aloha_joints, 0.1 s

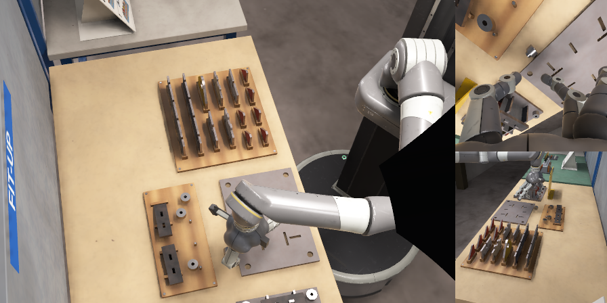R joints -39 101 -99 92 58 123 81, 655 -70 76, 0 0 -100, -100 -8 0, 39, tips 0 -32 176, 30 125 157, 0 30 178, -30 125 157. Torso joints 838. Base. Camera 1134 242 1477, -41 -33 -85, -66 75 3
[-0.681, 1.760, -1.728, 1.607, 1.012, 2.149, 1.417, 0.25, 0.000, -0.032, 0.176, 0.030, 0.125, 0.157, 0.000, 0.030, 0.178, -0.030, 0.125, 0.157, 0.838, 0.000, 0.000, 0.000]

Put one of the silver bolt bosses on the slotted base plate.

[-0.653, 1.789, -1.764, 1.602, 1.010, 2.202, 1.653, 0.26, 0.000, -0.032, 0.176, 0.030, 0.124, 0.157, 0.000, 0.031, 0.178, -0.030, 0.124, 0.157, 0.837, 0.000, 0.000, 0.000]
